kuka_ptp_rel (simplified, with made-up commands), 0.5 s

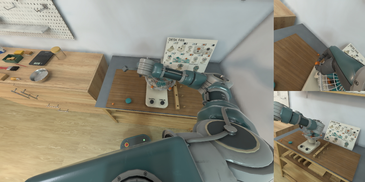R joints 51 48 -65 119 26 -86 74, 528 -141 214, 6 -2 -100, 98 -19 6, 2, tips 15 35 124, 16 60 125, 6 45 63, -10 43 56, -22 42 51. Torso joints 839. Base. Head -14 60. Camera 118 -19 723, 48 -11 -87, -23 -97 0

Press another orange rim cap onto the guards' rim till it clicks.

PTP_REL {A1 1.03, A2 2.15, A3 1.46, A4 -1.41, A5 0.97, A6 -2.87, A7 3.71}
GRIP(0.3)
SET_torso({t1 0.9})
